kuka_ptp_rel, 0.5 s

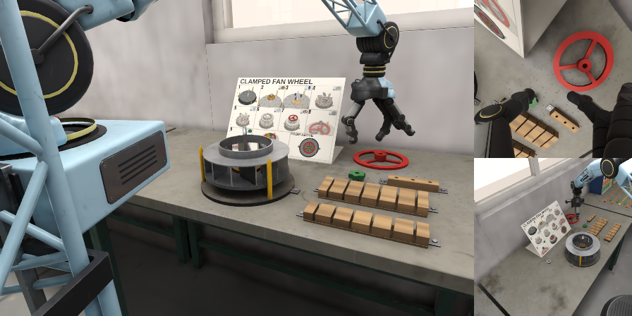R joints 27 57 -13 72 13 53 21, 746 -461 111, -1 0 -100, 45 -89 -1, 61, tips 0 -47 176, 30 123 159, 0 37 178, -30 119 162. Torso joints 609. Base. Camera -235 -378 400, 88 31 -35, 31 -95 -6

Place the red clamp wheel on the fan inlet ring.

PTP_REL {A1 3.03, A2 13.67, A3 2.42, A4 -24.42, A5 -2.56, A6 10.27, A7 18.53}
GRIP(62.7)
SET_thumb({thumb_x 0.0, thumb_y 3.4, thumb_z 0.1})
SET_index({index_x 0.0, index_y 0.8, index_z -1.3})
